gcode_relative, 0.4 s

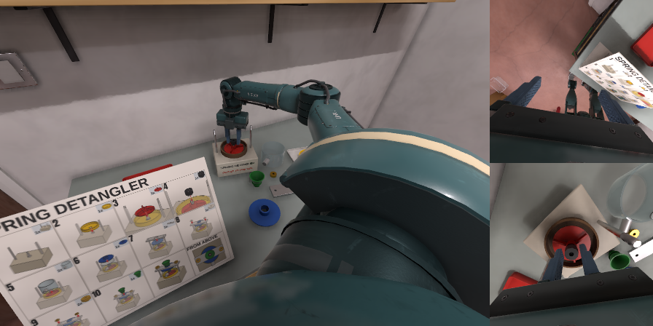R 508 -521 124, 1 1 -100, -91 -42 -1, 31. L 464 230 390, 0 0 -100, 0 -100 0, 110. Base. Head -51 41. Camera 82 -65 551, 47 -58 -66, -78 -63 0

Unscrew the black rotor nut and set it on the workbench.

T1 G91 G1 X0.0 Y0.0 Z0.0 A0.0 B0.6 C-48.1 S31.3
